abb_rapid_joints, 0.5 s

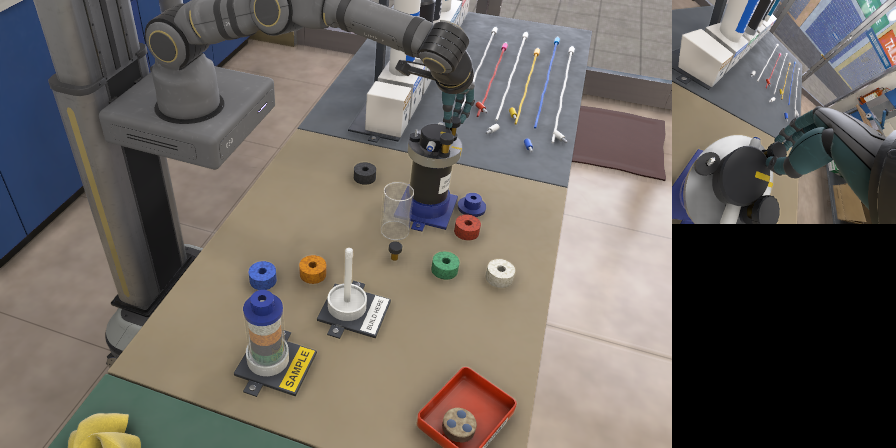R joints 2 59 -15 37 50 82 -88, 626 38 201, -1 0 -100, 29 96 0, 20, tips 13 22 104, 18 55 106, 3 54 106. Torso joints 520. Base. Camera 783 -994 830, -27 70 -66, 93 37 1
MoveAbsJ [2.0,59.3,-14.7,37.3,50.0,82.2,-88.4], vmax, fine, tool0;
g_MoveTo 19.5;
Set_thumb [13.1,22.3,104.4];
Set_index [18.2,54.8,105.9];
Set_middle [3.5,54.0,105.6];
Set_torso [519.8];
Set_base [0.0,0.0,0.0];

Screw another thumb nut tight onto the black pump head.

MoveAbsJ [-15.6,38.7,-27.7,75.9,51.7,46.0,-60.5], vmax, fine, tool0;
g_MoveTo 3.2;
Set_thumb [14.0,32.4,101.4];
Set_index [17.1,46.1,102.8];
Set_middle [3.5,51.5,104.0];
Set_base [0.0,0.1,0.0];
